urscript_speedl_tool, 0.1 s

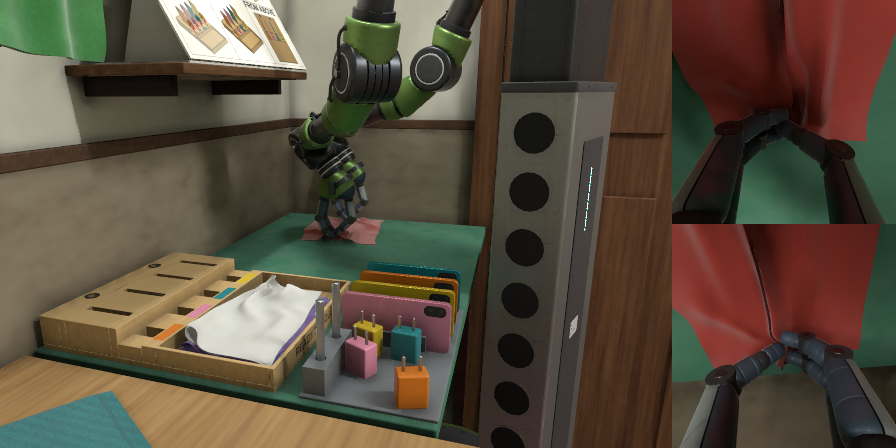R 33 333 1402, -1 100 1, -95 -1 32, 0, tips 0 -7 141, 12 5 145, -12 7 144. L -2 334 1217, -2 100 0, 95 2 -32, 0, tips 0 0 139, 12 -3 144, -12 -6 144. Base. Camera 350, 0 25 97, 100 1 0

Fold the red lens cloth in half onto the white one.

speedl(in_tool([-0.003, -0.005, -0.051, -0.39, 0.04, 0.00]), a=5) # right
rq_move(255) # right
set_thumb([0.000, 0.000, 0.000]) # right
set_index([0.000, 0.000, 0.000]) # right
set_middle([0.000, 0.000, 0.000]) # right
speedl(in_tool([-0.003, 0.001, -0.042, 0.30, -0.03, 0.00]), a=5) # left
rq_move(255) # left
set_thumb([0.000, 0.000, 0.000]) # left
set_index([0.000, 0.000, 0.000]) # left
set_middle([0.000, 0.000, 0.000]) # left
set_base([0.000, 0.000, 0.00])
